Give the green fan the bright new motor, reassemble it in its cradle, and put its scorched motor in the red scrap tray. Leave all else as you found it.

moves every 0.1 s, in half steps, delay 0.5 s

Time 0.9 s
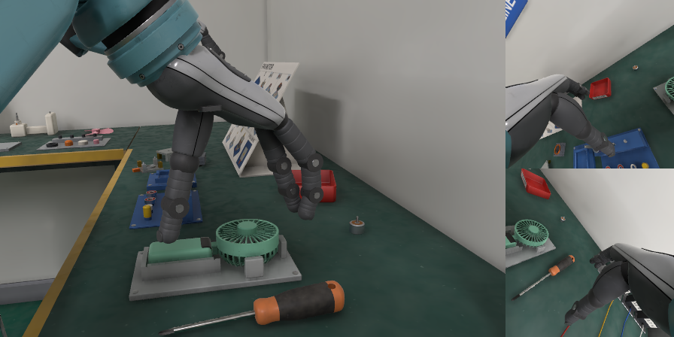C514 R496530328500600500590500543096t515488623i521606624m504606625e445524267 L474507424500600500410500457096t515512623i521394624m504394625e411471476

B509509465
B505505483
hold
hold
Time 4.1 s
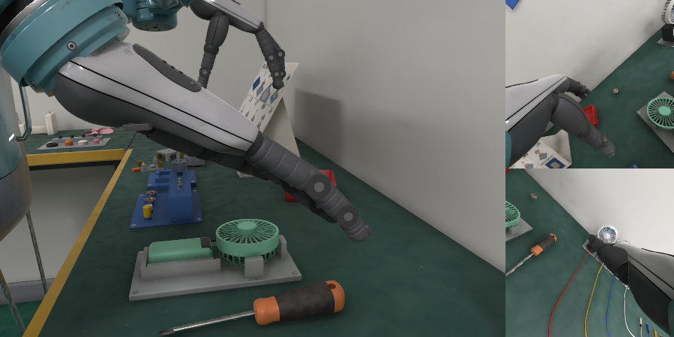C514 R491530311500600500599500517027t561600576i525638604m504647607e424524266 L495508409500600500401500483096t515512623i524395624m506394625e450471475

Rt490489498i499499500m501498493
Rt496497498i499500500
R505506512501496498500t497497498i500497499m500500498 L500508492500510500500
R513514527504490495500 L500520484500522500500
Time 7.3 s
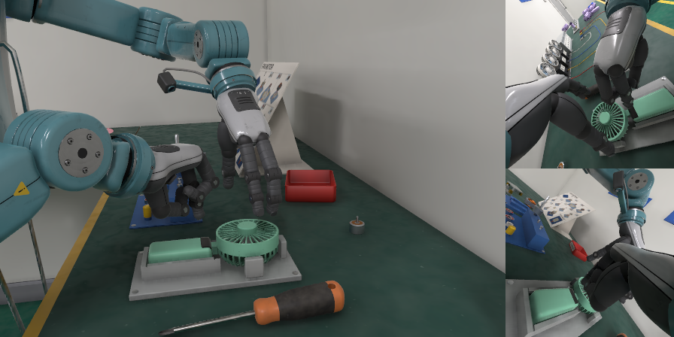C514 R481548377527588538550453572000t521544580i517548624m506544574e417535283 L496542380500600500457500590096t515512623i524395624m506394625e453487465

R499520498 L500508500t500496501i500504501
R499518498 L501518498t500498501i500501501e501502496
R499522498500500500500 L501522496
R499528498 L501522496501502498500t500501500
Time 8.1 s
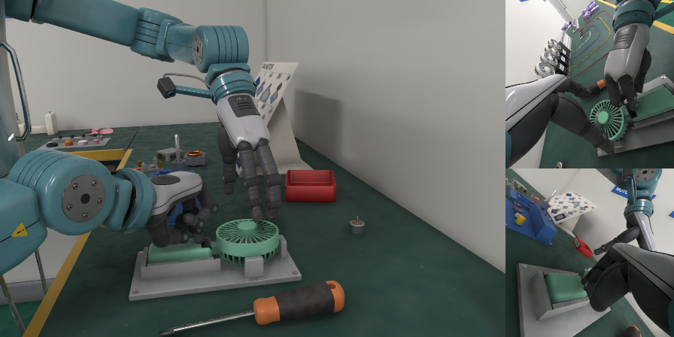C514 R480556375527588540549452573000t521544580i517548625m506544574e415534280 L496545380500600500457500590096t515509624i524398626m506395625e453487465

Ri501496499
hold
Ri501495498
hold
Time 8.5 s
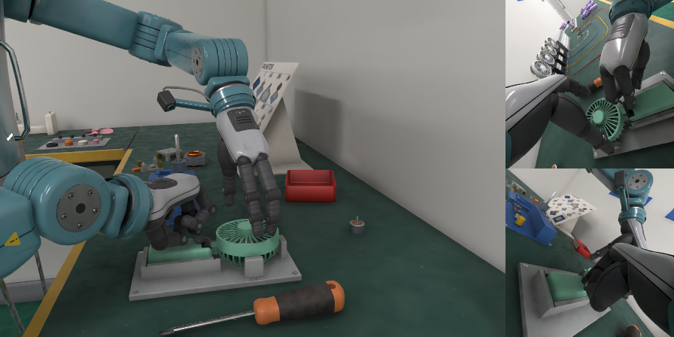C514 R480556375528586542549450571000t521544580i517550625m506544574e414533279 L496549379500600500457500590096t515510624i524396625m506396625e453489464

Ri501494498
Ri501493498
hold
Ri501493498 L506502502
hold
Ri501493498
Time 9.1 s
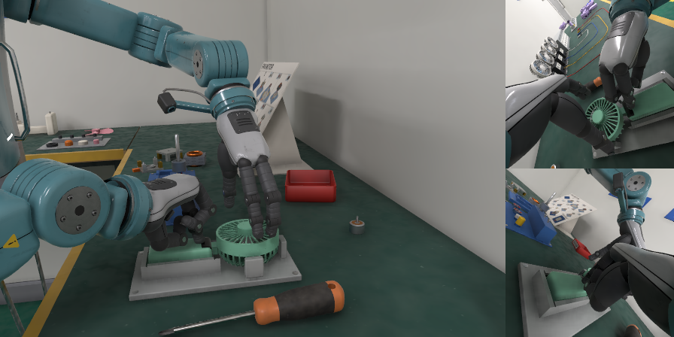C514 R480556375528586542548449571000t521544580i517551625m506544574e414533279 L496549379501600500457500590096t515510624i524396625m506396625e453489464

Ri501492497
hold
Ri501493498 L502508501
L502518501
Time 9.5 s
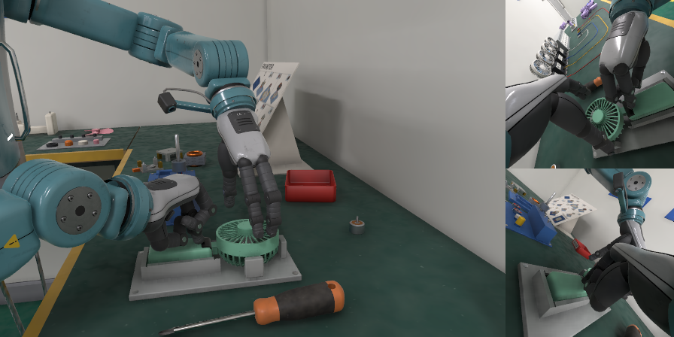C514 R480557375528586542548449571000t521544580i517550625m506544574e414533279 L496549380501600500457500590096t515510624i524396625m506396625e453489464

L502528501
Ri501492497 L502530501
L502524501
Ri502491496 L502512501
Ri502490496
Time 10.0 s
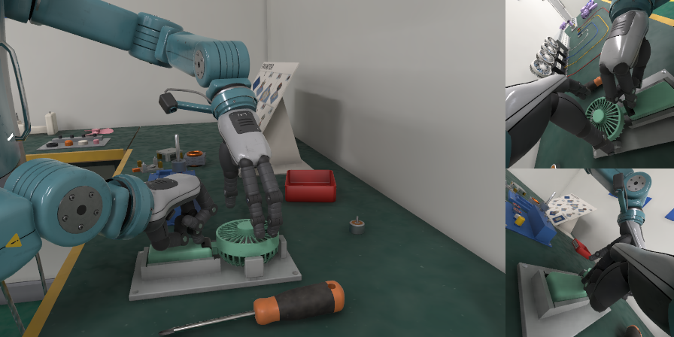C514 R480556375528586542549449571000t521544580i517549625m506544574e414533279 L496550380501600500457500590096t515510624i524396625m506396625e452490463

hold
Ri501492497 Lt500494501i500508501m500506500
Lt500488501i500514501m500511500
Ri501491497 Lt500487500i500513500m500512500
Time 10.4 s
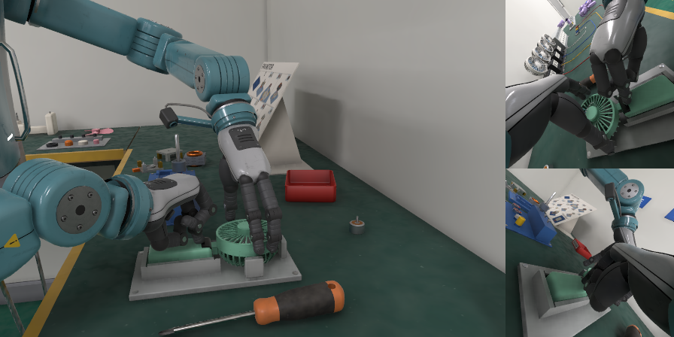C514 R480556375528586542548449571000t521544580i517550625m506544574e414533279 L496555380500600500457500590096t515510624i524396625m506396625e452492463

R501542498 Lt500490500i500511500m500512500
Ri502489496 Lt500496501i500504501m500504500
Ri502489496 Lt500477502i499514501m500513499
Lt502454498i498524500m500523497
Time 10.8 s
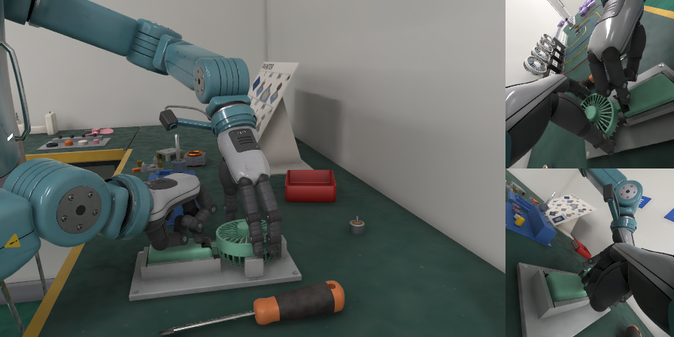C514 R480556375528586542548449571000t521544580i517550625m506544574e414533279 L496555379501600500457500590094t515508624i524400625m506398625e452493463

Lt503446495i498528499m500526496
Lt503447492i498530498m500528495
hold
hold
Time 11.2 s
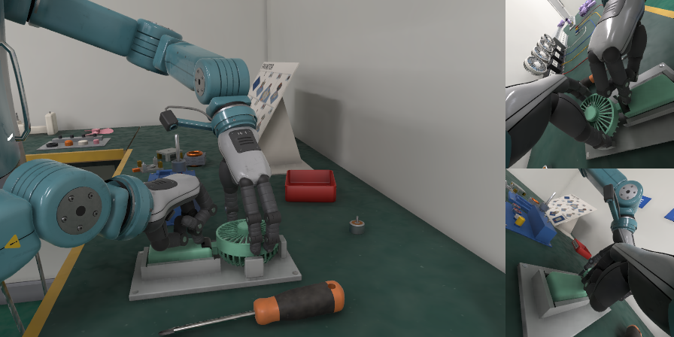C514 R480556375528586542548449571000t521544580i517549625m506544574e414533279 L496556379501600500457500590081t515502625i524406625m506406625e452493462

L502496501
L502490501
L502484501
L502478501
L502474499
L502488501
L504494499
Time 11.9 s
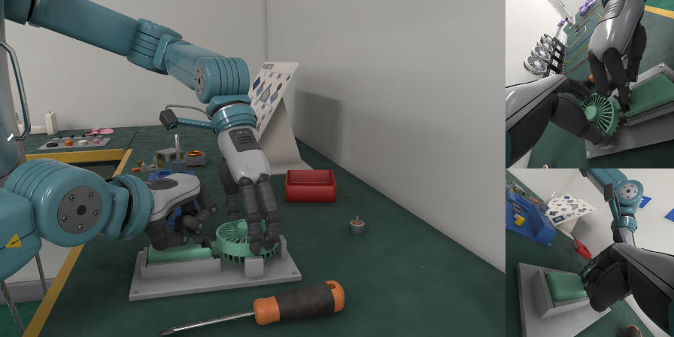C514 R480556375528586542549449571000t521544580i517549625m506544574e414533279 L496555380500600500457500590077t515499626i525407626m506406625e452493463

hold
hold
hold
hold
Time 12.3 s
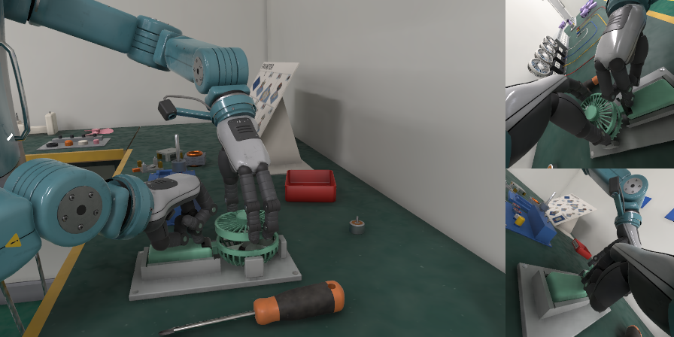C514 R480556375528586542548449571000t521544580i517549625m506544574e414533279 L496552380501600500457500590077t515499626i525407626m506407625e452491463

hold
L502504501
Ri502490496
hold
L502502501
Ri502488495
L503502503
Ri501487494 L503502519500496500500
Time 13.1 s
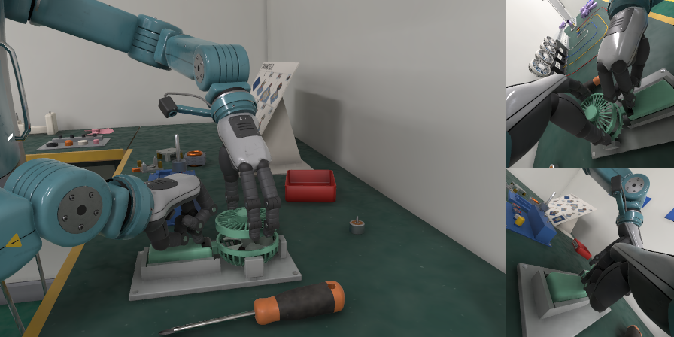C514 R480556375528586542549449571000t521544580i517549625m506544574e414533279 L496551379501600500457500590077t515499626i525407626m506407625e452491463

L504502538500490500500
L504502561499486502500
Ri502489495 L506502574499484502500e468488553
Ri502489496 L508502583499482502500e465486557
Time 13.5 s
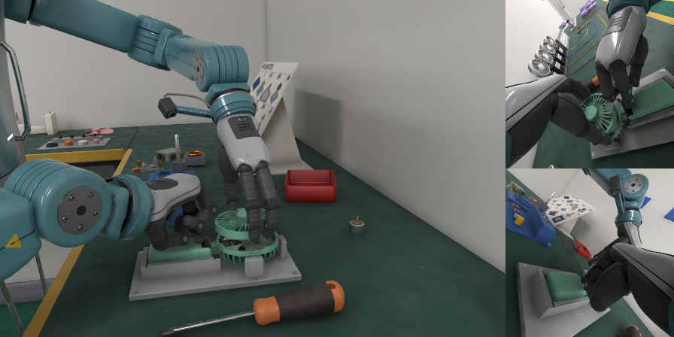C514 R481556375528586542549449571000t521544580i519550625m506544574e414533279 L496551379501600500457500590077t515499626i525407626m506407625e452491463

L508502583500480500500e462488554
L506504583500480500500
Ri503485494 L507510579499480502500
L505530557499486502500t504449493i496530498
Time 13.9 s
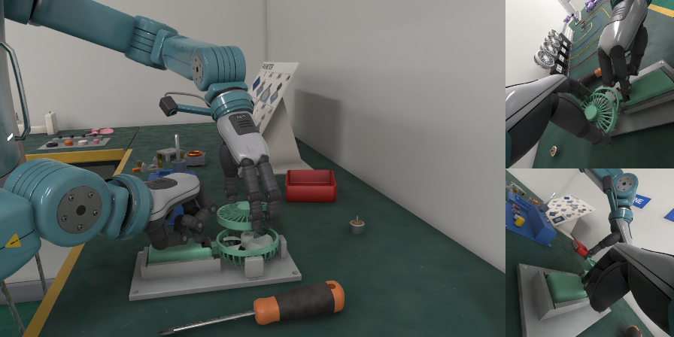C514 R480556375528586543548449571000t521544580i517549625m506544574e414533279 L496551389500600500451500587077t515499626i525407626m506407625e449490469

L505546533
Ri502487495 L504552514502498501500
Ri503487494 L503546503
L500538500
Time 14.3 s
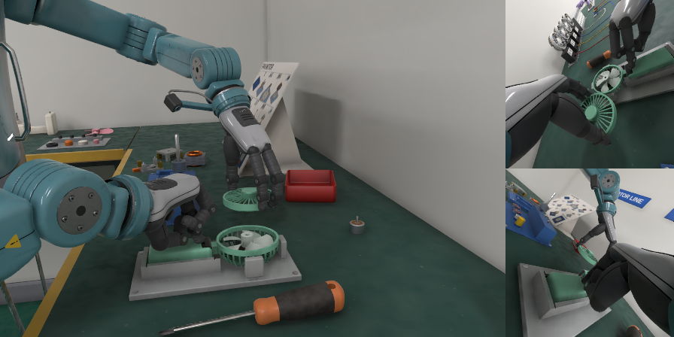C514 R480556375528586542548449571000t521544580i517549625m506544574e414533279 L497551406500600500439501579077t515499626i525407626m506407625e441488480

Ri500488495 L502528501t501461497i498523500m501521498
Ri503487494 L502516501t500487501i499508501m500507500
Rt500501500 Lt500501500i500499500m500499500
Ri502488494 L502504501i500498500
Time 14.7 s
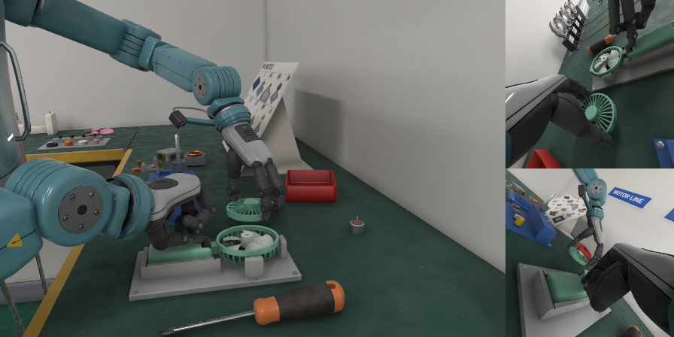C514 R481556375528586542549449571000t521544580i519548625m506544574e415533279 L498561413500600500435500576077t517499626i523407626m505407625e437492482

Lt500501500i500498500m500498500
Li500498500m500498500
Ri501487494 Lt500504499i500493500m500493500
Ri500486493 Lt499507498m501490500
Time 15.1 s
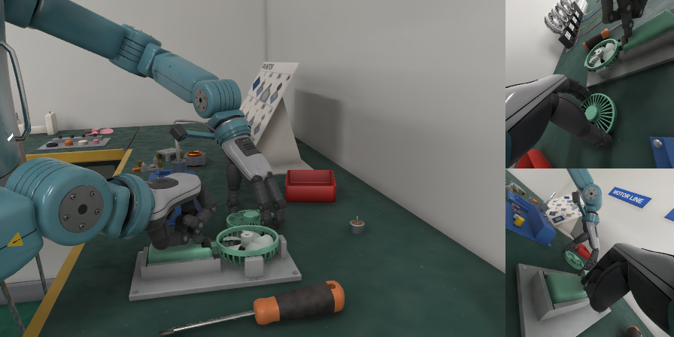C514 R480556376528586542549449571000t521544580i517547624m506544574e415533279 L498565413500600500435500576079t516501626i523407626m505407625e437494482

Ri500487494 Lt499508498i500495500m501489500
Ri504483492 Lt499505499i500498500m502492500
Ri504484493 L502498499t499501500m501497500
L502480499m500502500
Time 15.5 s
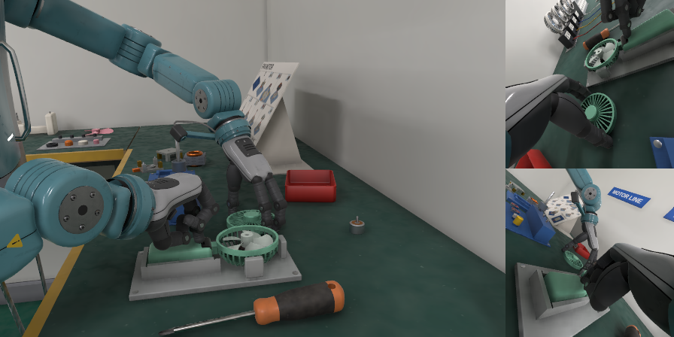C514 R481556375528586543549449571000t521544580i520549625m506544574e415533279 L498565413500600500435500576084t516503625i523404626m505404625e437494482

L504460499m500504500
L504446501
L502444501
L502464501e502476509
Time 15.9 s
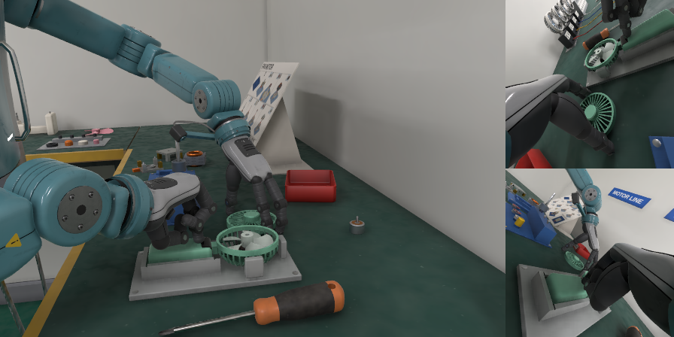C514 R480556376528586543548449571000t521544580i517549625m506544574e414533279 L497565413500600500435500576096t515511624i524398625m507392625e437494482

Ri504484493
L504502501
hold
Ri503485493
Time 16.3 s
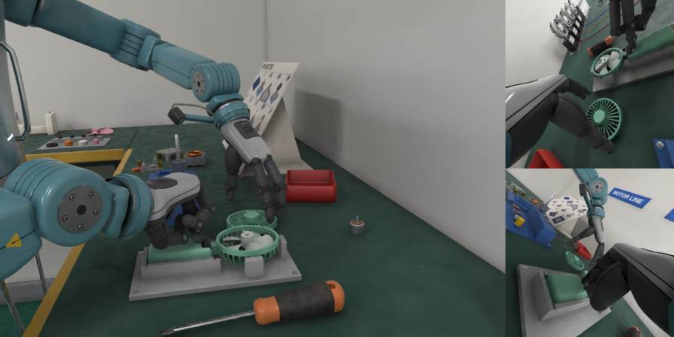C514 R480556376528586543548449571000t521544580i517548625m506544574e414533279 L498556413500600500435500576096t515509624i524396625m507396625e437491483

Lt500501500i499500500m499507500
Li496499500m498526495
Lt500502499i493498499m498550476
Lt500502499i493498499m500552454
Lm502533459
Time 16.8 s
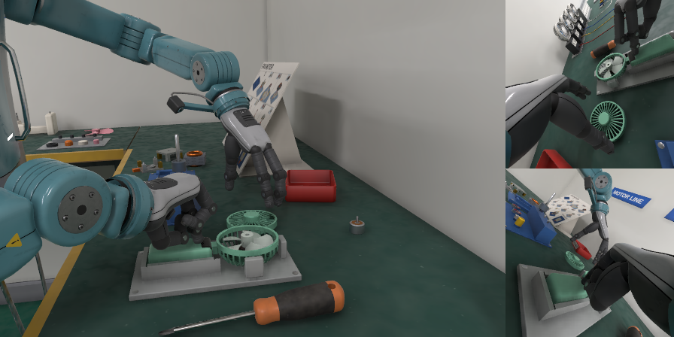C514 R480556376528586543548449571000t521544580i517548624m506544574e414533279 L498553413500600500435500576096t515509624i524396625m507396625e437488484

hold
Lm500503493
Lm500501494
hold
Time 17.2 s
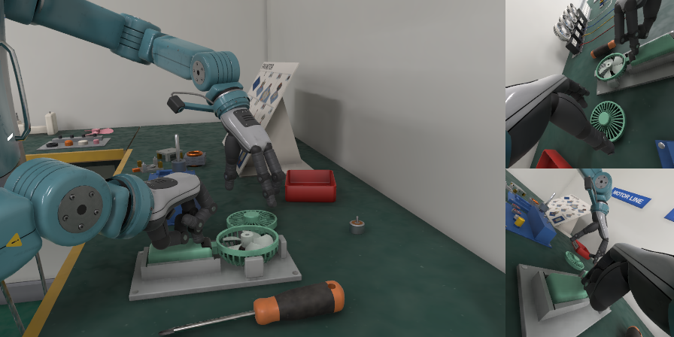C514 R480556376528586543548449571000t521544580i517548625m506544574e414533279 L498553413500600500435500576081t515510623i519395624m504434613e437488484

L502498499
L502490499
L503484497t500491502i500503501
L503490482500504500500t500485502i499509502
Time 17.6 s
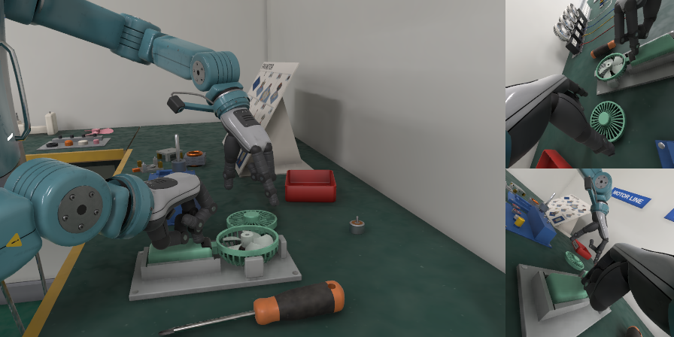C514 R480556376528586543548449571000t521544580i517548625m506544574e414533279 L498553413500600500435500576072t515512623i516394624m506456579e437488484

L502498463500510500500t500484499i499511501
L503502438499514502500t500488495i500512501
L501502421499518502500t500489488i500511494
L501502409500520500500t501489484i500512488
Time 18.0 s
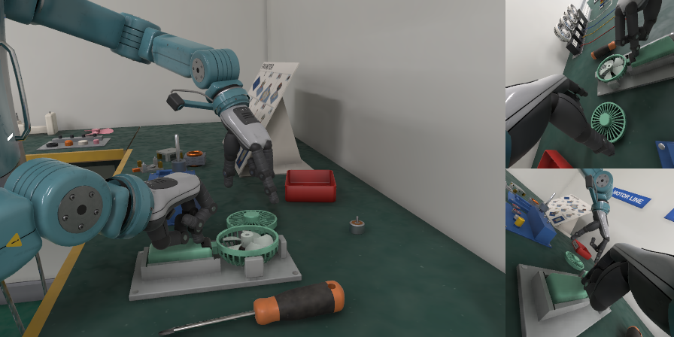C514 R480556376528586543548449571000t521544580i517548625m506544574e414533279 L498551413500600500435500576072t515512623i516394624m506456574e437487484

L501502407500520500500t501490487i501512483
L501502409500520500500t501489492i501510487e543504437
L501504421500518500500t500497497i502510493e535502443
L501516451498512499500t500496499i500503498e519508462
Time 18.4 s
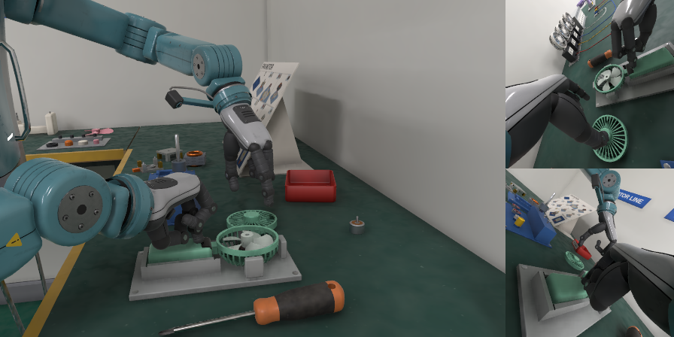C514 R480556376528586543548449571000t521544580i517548625m506544574e414533279 L497550403499600500441500581047t515494621i515407625m506456574e441488481

L502526480t500497500i500504500
L504520495t500497499i500503499
L504508499500500500500t501489497i502512495m500500497
Lt501500500i500501500m500500501
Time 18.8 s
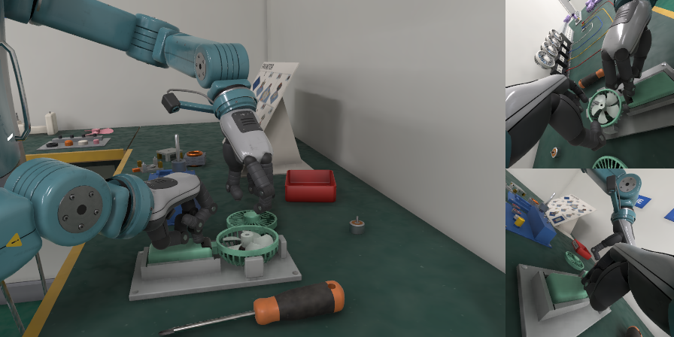C514 R480556376528586543548449571000t521544580i517548625m506544574e414533279 L497550384499600500453500588026t516481607i516423608m506456574e450490468

L502502501t501494499i501508498m500500498
Lt500503502i499497503m500500502
Lt500499500i501503500m500500499
Lt500502501i499496502m500500501
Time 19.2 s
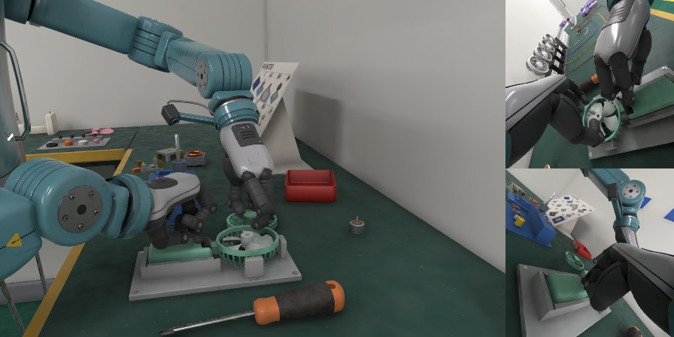C514 R480556376528586543548449571000t521544580i517548625m506544574e414533279 L497554379500600500457500590020t516477606i517429607m506456574e453491462

Lm500500501
hold
Lt500501500
L502504501
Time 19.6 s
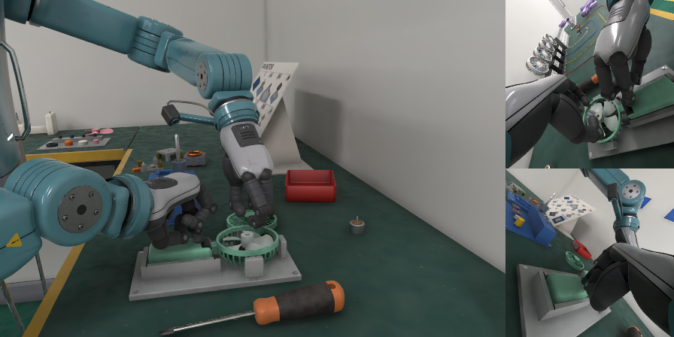C514 R480556376528586543548449571000t521544580i517548625m506544574e414533279 L497554379500600500457500590013t517473606i518434607m506457573e453491462

L502516501
Ri504484493 L502526501
L504530499
L504528501
Ri503485493 L502518501
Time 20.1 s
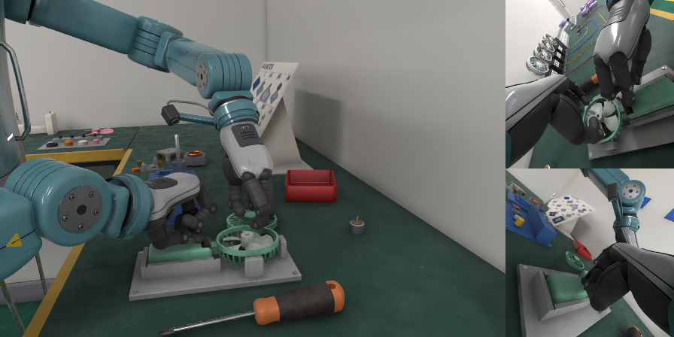C514 R480556376528586543548449571000t521544580i517548625m506544574e414533279 L497554379500600500457500590016t517475606i517431608m506457574e453491462

hold
hold
Lt500497500i500504500
Lt501495500i501505500
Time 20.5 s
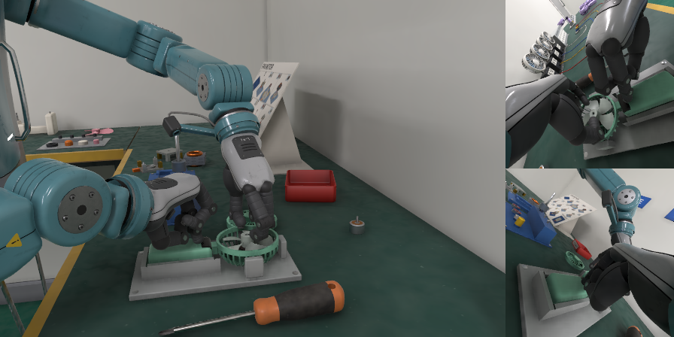C514 R480556376528586543548449571000t521544580i517548624m506544574e414533279 L497559379500600500457500590016t517475606i517431608m506457574e452494461

Li501505500
Lt500497500i501505500
Li501505500
Lt500499500i501505500
Lt500498500i500505500
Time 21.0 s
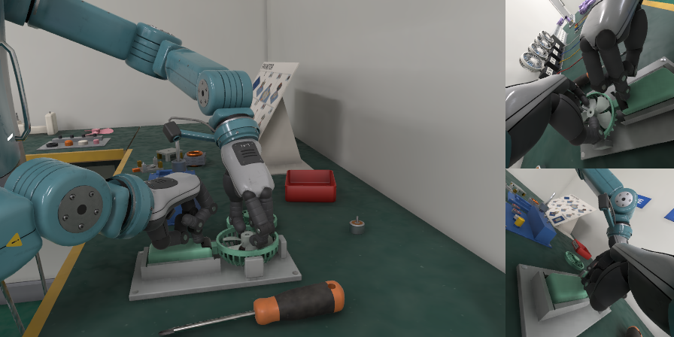C514 R480556376528586543548449571000t521544580i517548625m506544574e414533279 L497560379500600500457500590016t517475606i517431608m506457574e452495461

Lt500497500i500505500
Li500503500
Lt500499499i500502498m500500499
Lt501497498i501504497m500500497
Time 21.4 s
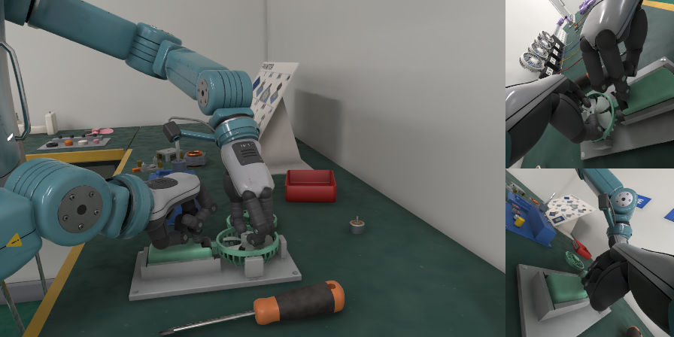C514 R480556376528586543548449571000t521544580i517548625m506544574e414533279 L497560379500600500457500590008t518470606i518438608m506457574e452495461

Lt501495497i501505496
Li501505497m500500497
Lm500500497
Lm500500497
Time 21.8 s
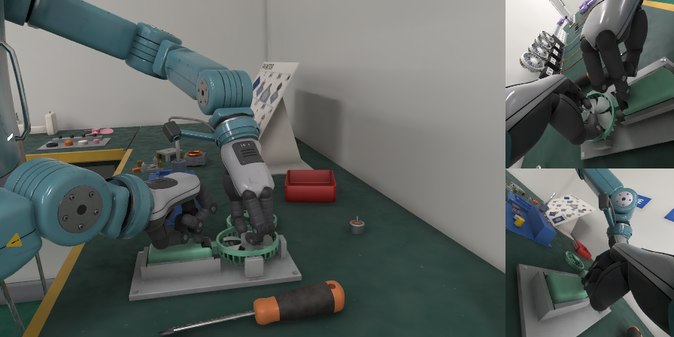C514 R480556376528586543548449571000t521544580i517548625m506544574e414533279 L497560379500600500457500590005t517469607i518442609m506457574e452495461

Lm500500497
hold
L502500499m500500497
L502490499
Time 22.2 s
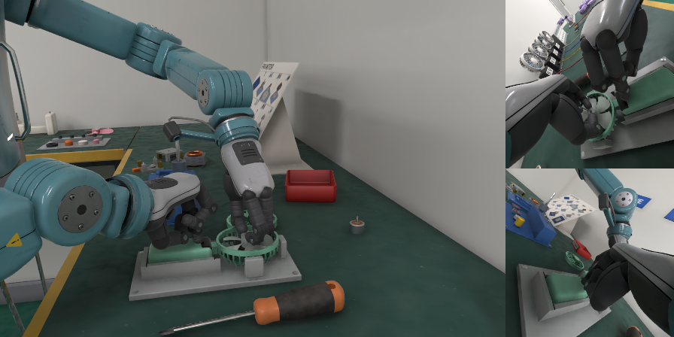C514 R480556376528586543548449571000t521544580i517548625m506544574e414533279 L497560379500600500457500590004t518468607i518441608m506457571e452495461

L502476499
Ri503486493 L502470499t500496497m500500497
L508474500
Ri503485493 L526486505500494500500
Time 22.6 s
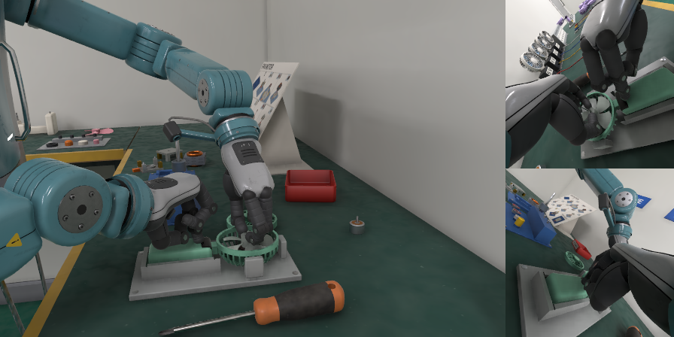C514 R480556376528586543548449571000t521544580i517548625m506544574e414533279 L497560379500600500457500590004t518468607i518441608m506456568e452495461

Ri503487494 L545496509500488500500m500499499
L567502513502482501500
L581502515500478500500
L587502516500476500500e519492464
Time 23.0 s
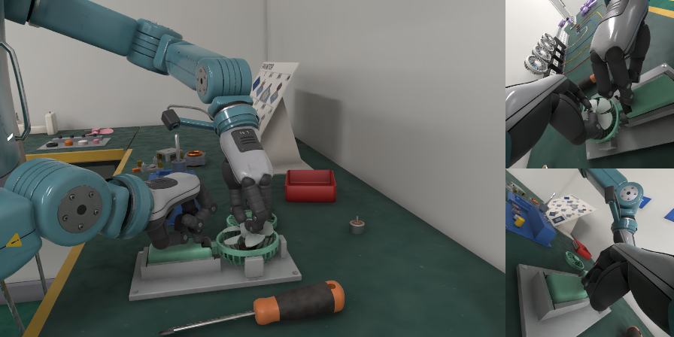C514 R480556376528586543548449571000t521544580i517548625m506544574e414533279 L497555379500600500457500590003t518467606i518441608m506456565e452493462

L584508518500478500500e518494459
L567524513500482500500
L544544506501488498500
L522554504
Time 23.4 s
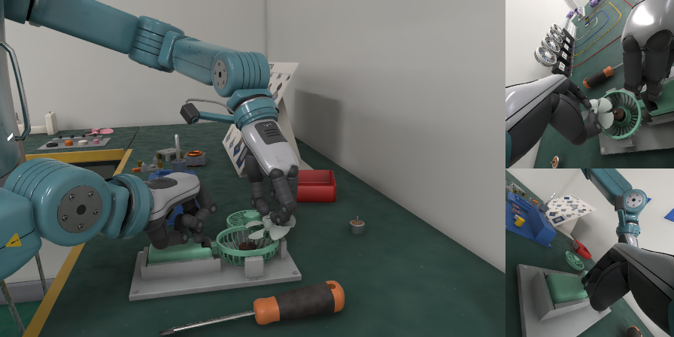C514 R480556376528586543548449571000t521544580i517548625m506544574e414533279 L507553381500600500448500585004t518467606i518441608m506456563e454492460

L510550503
L502542501
L502530499t499498498i501504498
Lt500499500i500501500
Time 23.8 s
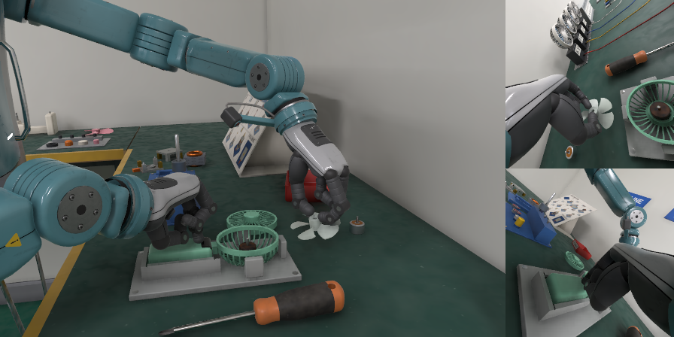C514 R480556376528586543548449571000t521544580i517549625m506544574e414533279 L522556384499600500436500577004t518467606i518441608m506455563e457491451

L502506501t500501500i500499500
L502506501t500502500i500498500
Lt500503500i499497500
Lt500503500i499497500
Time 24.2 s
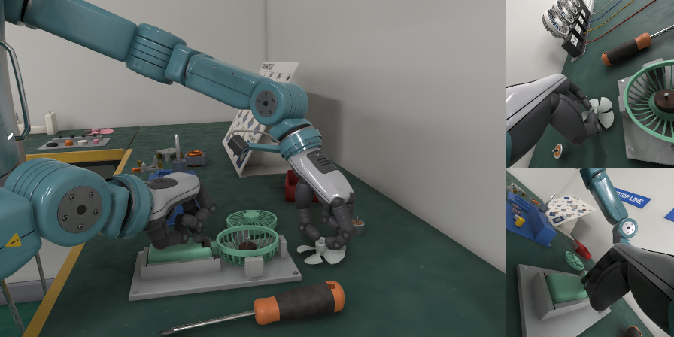C514 R480556376528586543548449571000t521544580i517549625m506544574e414533279 L524566384500600500435500576003t518467606i518441608m506455563e456496446

Lt500506501i499493500m500501502
Lt499507501i499491500m500501506
hold
Lt499503500m500500506
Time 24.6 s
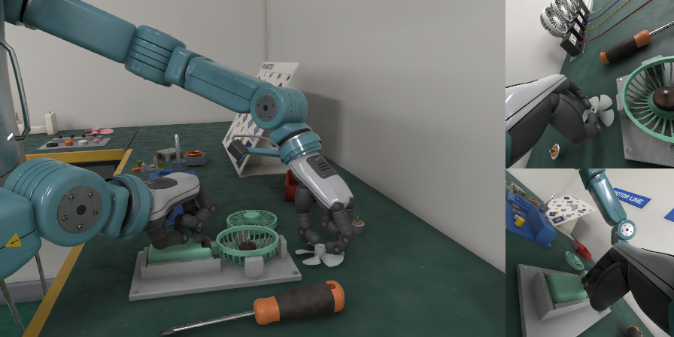C514 R480556376528586543548449571000t521544580i517549625m506544574e414533279 L524567384500600500435500576005t518468606i518440608m506455563e456497446

Lm500500506
hold
L504500501
L504488501
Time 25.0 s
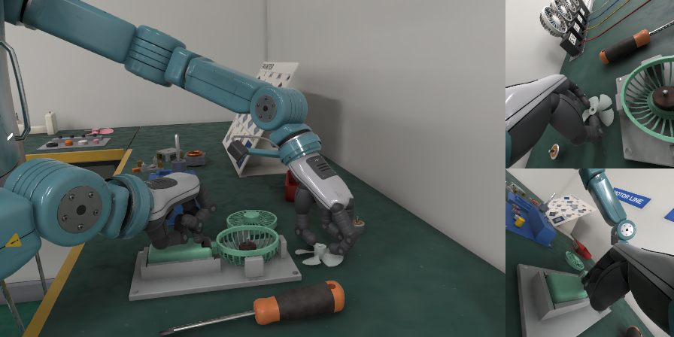C514 R480556376528586543548449571000t521544580i517549625m506544574e414533279 L524567384500600500435500576015t518475607i517432608m506457567e456497446

L502472499m500500501
L502454499
L502444501
L504448501e509466519
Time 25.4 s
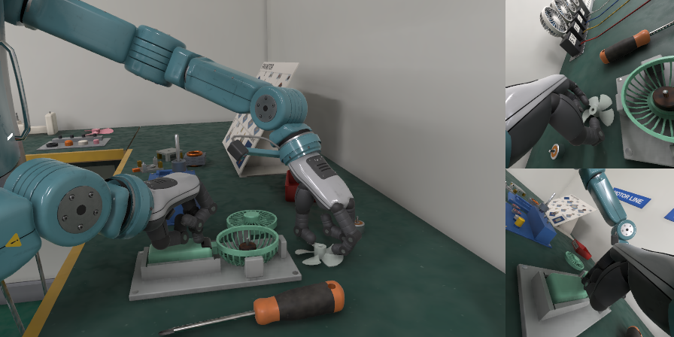C514 R480556376528586543548449571000t521544580i517549625m506544574e414533279 L524567384500600500435500576018t517477607i517430608m506457573e456497446

L502458501
L502478501
hold
L502502499499500502500
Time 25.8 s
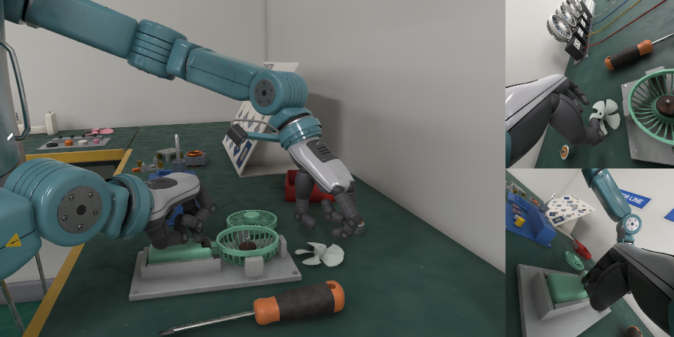C514 R480556376528586543548449571000t521544580i517549625m506544574e414533279 L524557384501600500435500576018t517477607i517430608m506457574e457493449

hold
hold
hold
Lt501502505i499496507
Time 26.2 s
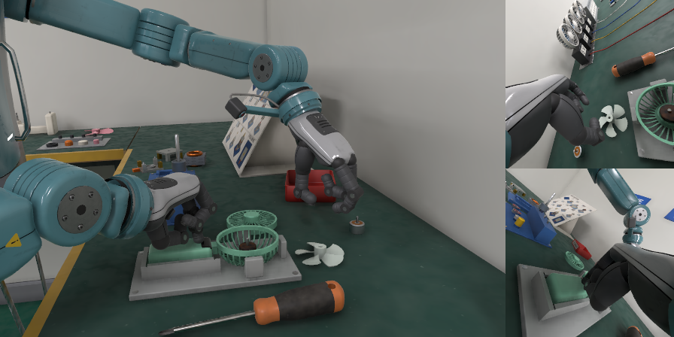C514 R480556376528586543548449571000t521544580i517549625m506544574e414533279 L524552385501600500435500576018t517477607i517430608m506457574e458489451

Lt501512513i498484515
Lt502525517i498472516
Lt501531511i500473509
Lt498524504
Lt497512500i501491499
Lt497505499i500496499
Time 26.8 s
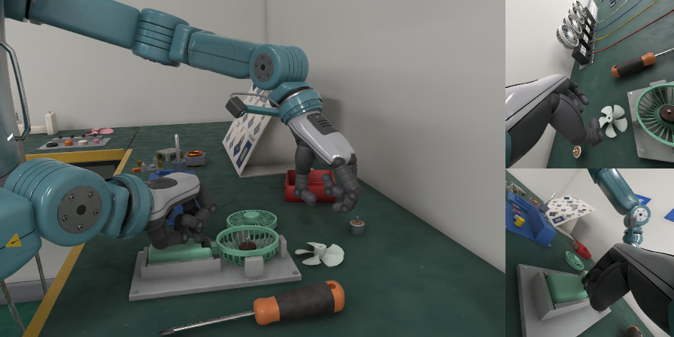C514 R480556376528586543548449571000t521544580i517549625m506544574e414533279 L524551384500600500435500576021t517478609i516427612m506457574e458489451

hold
hold
L504498501
L500496500t500494502i500509502
